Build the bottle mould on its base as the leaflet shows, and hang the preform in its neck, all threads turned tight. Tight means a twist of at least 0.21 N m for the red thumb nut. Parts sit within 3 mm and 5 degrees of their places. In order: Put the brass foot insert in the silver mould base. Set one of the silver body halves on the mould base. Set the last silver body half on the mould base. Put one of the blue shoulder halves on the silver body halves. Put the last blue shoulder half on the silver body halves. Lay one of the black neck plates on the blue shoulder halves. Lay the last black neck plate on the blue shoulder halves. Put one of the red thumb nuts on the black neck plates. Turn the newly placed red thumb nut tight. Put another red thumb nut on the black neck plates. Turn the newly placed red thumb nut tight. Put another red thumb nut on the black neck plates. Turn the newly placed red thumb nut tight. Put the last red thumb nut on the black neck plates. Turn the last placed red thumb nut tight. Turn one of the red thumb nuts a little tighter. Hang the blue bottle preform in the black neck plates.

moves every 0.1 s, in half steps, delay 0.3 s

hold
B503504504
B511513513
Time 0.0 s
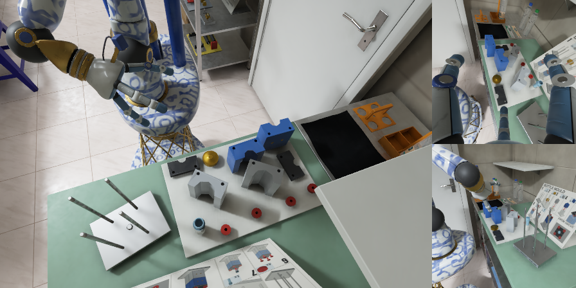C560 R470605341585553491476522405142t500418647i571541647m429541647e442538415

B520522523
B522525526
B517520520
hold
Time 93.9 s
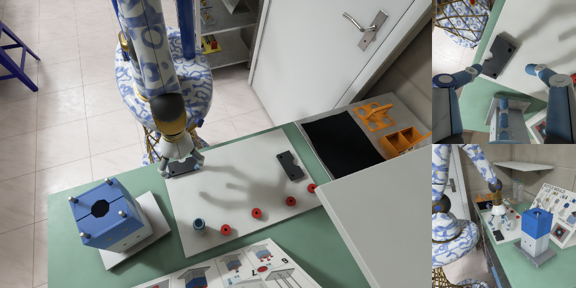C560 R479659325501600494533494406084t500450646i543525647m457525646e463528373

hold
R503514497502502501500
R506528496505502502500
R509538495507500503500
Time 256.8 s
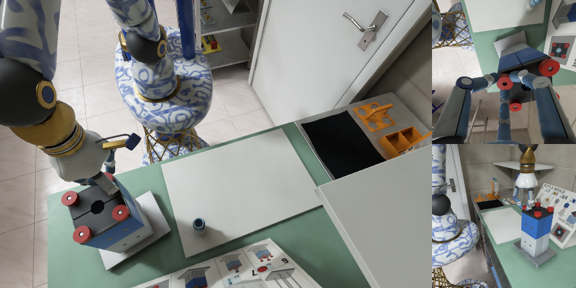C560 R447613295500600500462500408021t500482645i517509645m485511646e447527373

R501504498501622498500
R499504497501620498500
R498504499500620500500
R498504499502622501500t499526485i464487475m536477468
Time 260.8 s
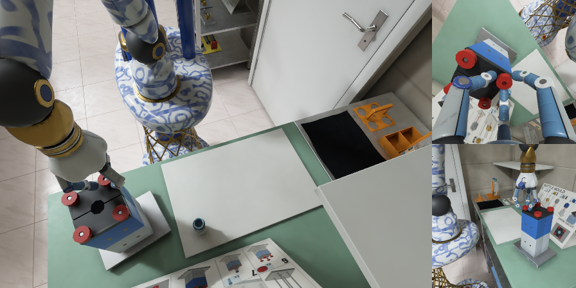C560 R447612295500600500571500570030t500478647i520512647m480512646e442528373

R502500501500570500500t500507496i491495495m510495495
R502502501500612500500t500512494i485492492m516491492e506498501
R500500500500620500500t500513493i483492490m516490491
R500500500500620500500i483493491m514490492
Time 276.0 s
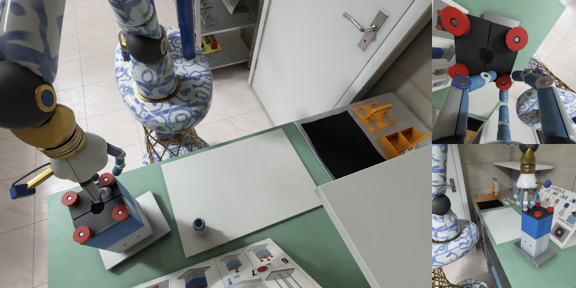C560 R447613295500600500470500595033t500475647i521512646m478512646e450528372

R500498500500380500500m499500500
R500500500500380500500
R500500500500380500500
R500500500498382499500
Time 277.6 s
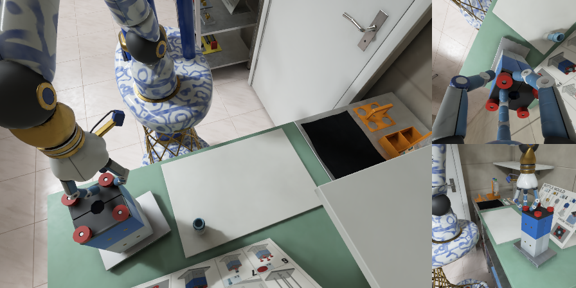C560 R447613295500600500552500415036t500474647i522513646m477513646e446528373

R500498500500380500500
R500498500500380500500
R500500500497382501500t500503500i499499500m502499500e486502503
R500500500497382501500t500505500i497498500m504498500
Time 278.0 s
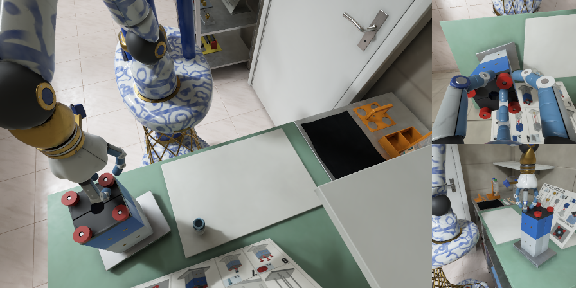C560 R447613295500600500599500488036t500474647i522513646m477513646e444528372

R499498502500382500500t500505500
R500500500500382500500t500505500i497498500m504498500
R500500500498396499500t500505500i496498500m500501500
R500500500498480499500t500505500m499501500
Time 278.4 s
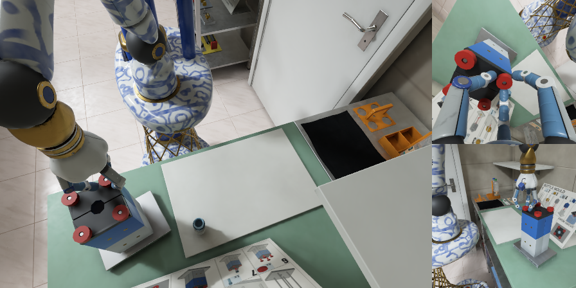C560 R447613295500600500572500570031t500477647i521512646m479512646e442528373

R502500501500570500500t500500499i496498501
R502500501502610501500t500502499i499499500m502499500
R502500501503620499500t500509496i489495495m511494496
R502500501501622498500t500517493i480491489m520488490
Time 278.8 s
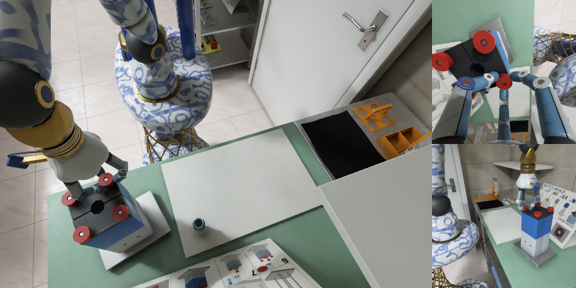C560 R447613295500600500539500592026t500481647i518510647m480512647e440528373

R500500500500622500500t500521490i474489484m524486485
R503500499502620501500t500519490
R503500499502620501500i475490485m522485486
R501500498500620500500
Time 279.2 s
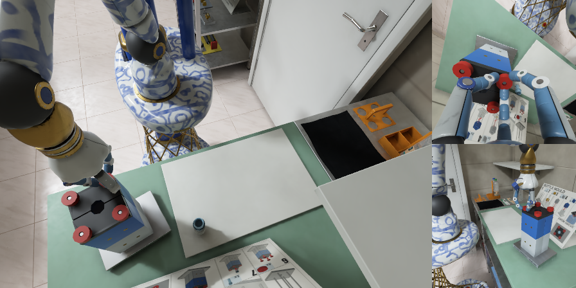C560 R447613295500600500596500527023t500483646i518508646m482511646e443528373

R502498496500620500500e500498500
R502498496501620498500
R500500496500620500500
R500500496500620500500i474491485
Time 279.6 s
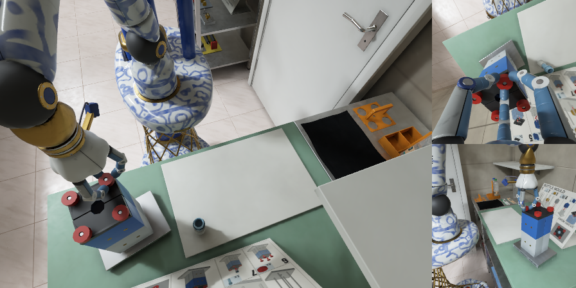C560 R447613295500600500581500442022t500483646i517508646m483511646e445528373

R497498497500620500500
R497498497500620500500
R497500497500620500500
R496500498500620500500i474492485
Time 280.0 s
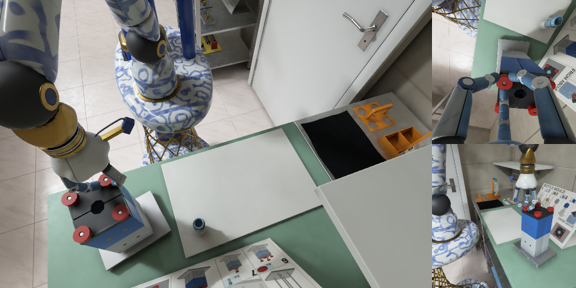C560 R447613295500600500516500401022t500483646i517508646m482511646e446528372

R496498498500620500500
R495498498500618500500
R494500499500620500500
R496500500499620502500
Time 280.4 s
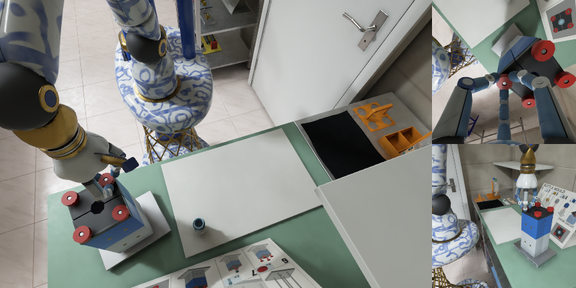C560 R448613295500600501425501434022t500483646i517508646m482511646e448527372

R496500500499620502500i473494485
R496500500500620500500m520483487e499500502
R496498500500620500500i470498485m518480487
R494498499500622500500i469501484m515477487
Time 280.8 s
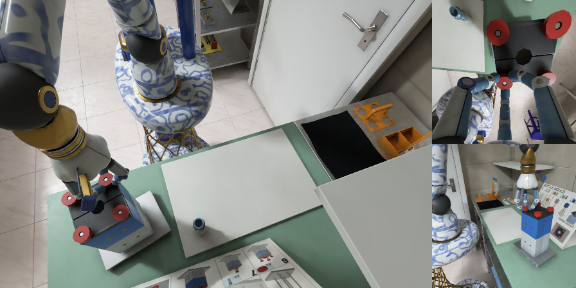C560 R447613295500600500401500517022t500483646i519506646m484513646e449527372

R495500502500614500500
R495500502500574500500t501518491i468502484m514475487
hold
R497498503502506501500t501518490i468503484m514475486
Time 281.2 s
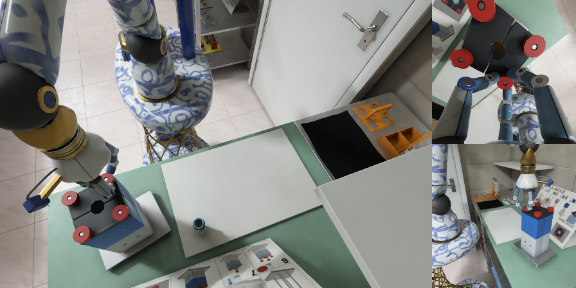C560 R447613295500600500450500586023t500483646i520504646m486516645e450527372

Rt501518491i470505486m516474486
hold
R498498504500504500500t501518491m515473486
R500498504500520500500t501518491
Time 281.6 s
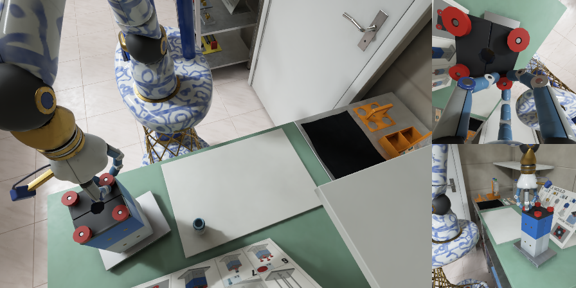C560 R447613294500600500470500595022t500483646i517504645m484514646e450527372

R501498503500532500500t501518491m515473485
R501498503500524500500t501518491m517475485
Rt501518491m516474485
Rt501518491
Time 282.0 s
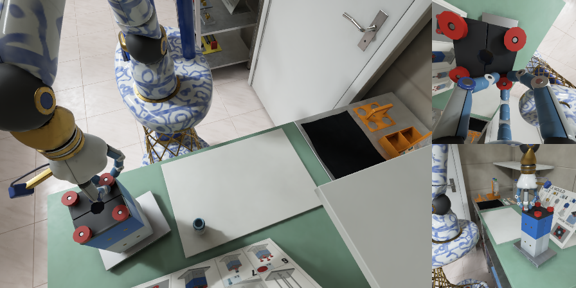C560 R447613294500600500476500597021t500483646i517505645m483512646e450527372

Rt501518491
Rt501514494i478500490m515481489
Rt500505498i493500497m505493497
Rt500499500i500501500m499500500
Rt500499500i500502500m498500500
Rt500499499i500503500m497500500
Rt500498499i500503500m497500500
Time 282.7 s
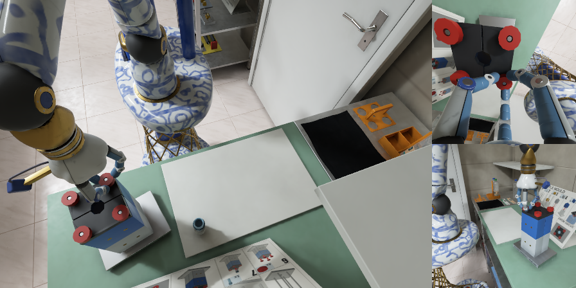C560 R447613295501600500485500599022t500482647i518503645m483513646e450527372

Rt500493499i503505500m495502500
Rt500489500i507509501m493503501
Rt500491501i508511501m495502501
Rt500496500i504507501m497500500
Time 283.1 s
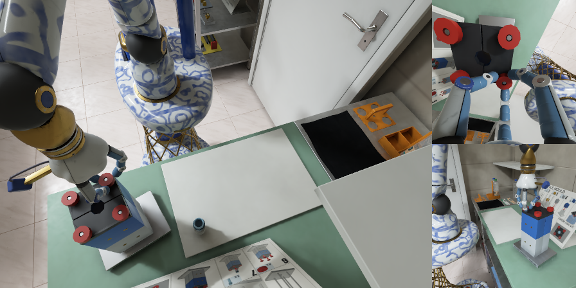C560 R447613295500600500486500599028t500479646i520505645m480514646e450527372

Rt500499500i501503500
Rm499499500
Rm499500500
hold
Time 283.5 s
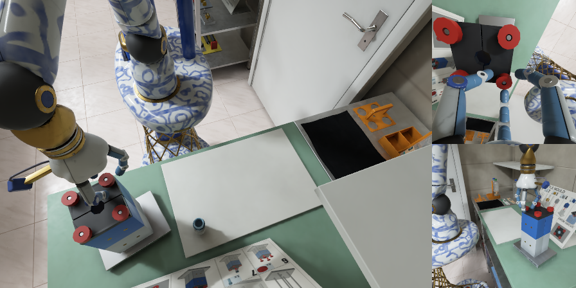C560 R447613295500600500486500599044t500470646i526515646m475515646e450527372

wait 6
R498480499
R496464498500492500500t500502500i498499500m502499500
R489470495500462500500t500503499i497498499m504498498
R480488487500430500500t500509497i489494496m512493495
R471498481500410500500t500501500i498499500m502499500
R469500480499400502500t500507498i492495497m508495497
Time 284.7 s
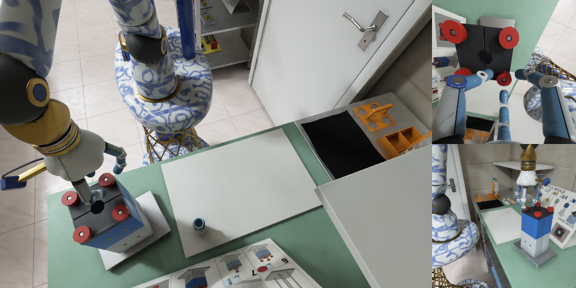C560 R446609295500600500484500599044t500470646i526515646m474515647e451527373

R469500480499396502500t500496502i505502503m494503503
R468500479500394500500i504502502e476508481
R468500479500394500500e473510482
R467502481498398499500
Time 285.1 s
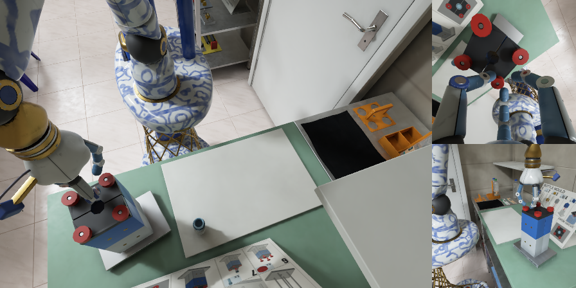C560 R441608291500600500429500570031t500475645i520512645m481511645e448528370

R474504484498410499500
R480508487500428500500
R488522493500460500500
R495532496
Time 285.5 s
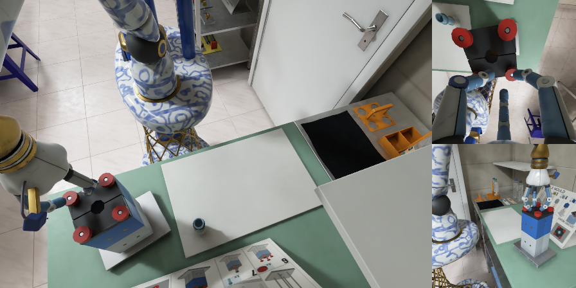C560 R434608287500600500400500500039t500472646i523513647m476514647e443530365

R500524500499498502500
hold
hold
hold
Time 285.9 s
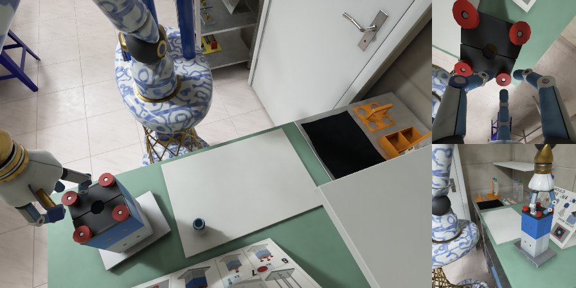C560 R431612285500600500406500466039t500472647i524514647m476514647e441532363

Rt500503500i498499500m503499500
Rt500505500i496498500m505498500
hold
Rt500505500i496497500m505497500
Rt500505500i496497500m504497500
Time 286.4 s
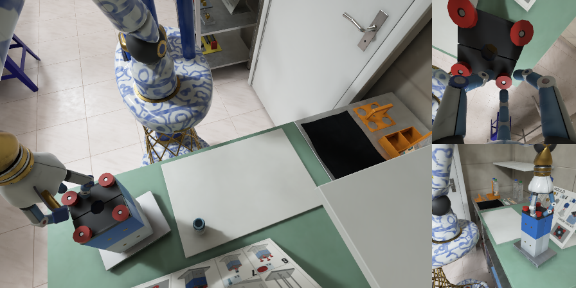C560 R431613285499600500406500466039t500472647i524514647m476514647e441532363

Rt500505500i496497500m504497500
Rt500499500i495498500m502498500
Rt500505498i493496497m507496497
Rt500514493i483490490m518490490
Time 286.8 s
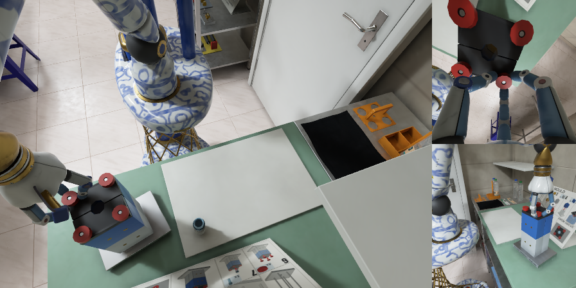C560 R431613285499600500406500466028t500478647i520511647m481511647e441532363

Rt500522489i475486483m526485483
R500500500500506500500t500517492i480489488m520488488
R500498500500534500500
R500498500500564500500
R500498500500578500500t500517491i479489487m519485487
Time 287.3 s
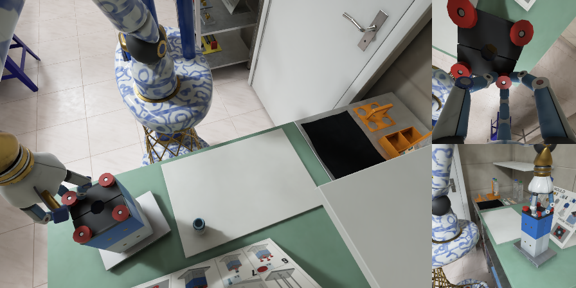C560 R431613285500600500406500466022t500480646i516510646m484510646e441532363

R501498498500580500500t500520490i476488485m521483485
R501498498498580499500t500522488i473487482m523481482
R499498497498576499500t500523488i471487481m524480482
R499498497500548500500i470488481m523479482
